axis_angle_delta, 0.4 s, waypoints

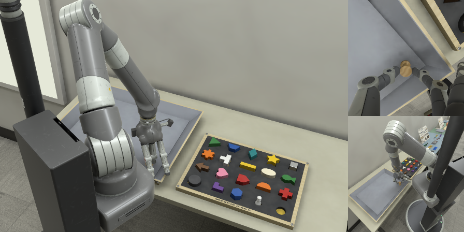R 359 206 861, -1 -3 -100, -34 -94 3, 28, tips 0 -27 176, 30 124 157, 0 24 179, -30 124 157. Base. Camera -369 -734 2042, 52 57 -64, 75 -66 2

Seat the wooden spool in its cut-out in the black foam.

position: 0.0 -0.1 2.0; gripper: 1.2; thumb: 0.0 0.5 -0.2; index: 0.0 -1.0 0.8; middle: 0.0 -0.9 -0.4; ring: 0.0 -0.9 0.7
base: 0.0 0.0 0.0
